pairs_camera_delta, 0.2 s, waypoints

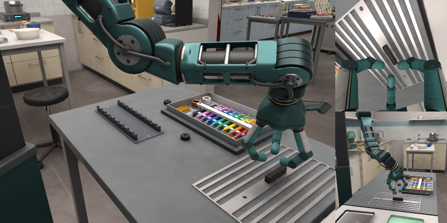R 228 105 601, 2 91 41, -40 39 -83, 32, tips 0 -25 136, 21 12 136, -21 12 136. Base. Camera 402, -2 -91 -42

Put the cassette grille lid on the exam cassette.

position x=+1 y=+14 z=+5 rotation rx=-0.2 ry=+0.2 rz=+0.0 grip=+1 thumb thumb_x=+0 thumb_y=+1 thumb_z=-1 index index_x=+0 index_y=+0 index_z=+0 middle middle_x=+0 middle_y=+0 middle_z=+0 | base forward=+0 left=+0 turn_left=+0.0
